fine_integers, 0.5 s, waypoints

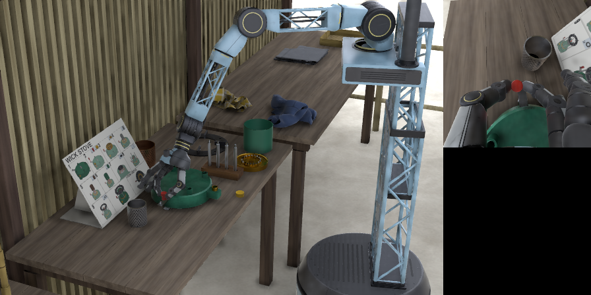R 820 476 97, 26 57 -78, 91 -42 -1, 17, tips 0 -22 175, 30 95 176, 0 18 177, -30 96 176. Base. Camera 247 2767 1420, 14 -89 -43, -99 -15 0
82021,47613,9674,-22443,-14274,-7897,1667,0,-2152,17472,3034,9483,17615,0,1845,17692,-3034,9622,17607,0,0,0

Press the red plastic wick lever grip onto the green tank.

82947,47678,9341,-22440,-14274,-7898,203,0,-24,16551,3034,9490,17609,0,-1413,16125,-3034,9616,17612,0,0,-1
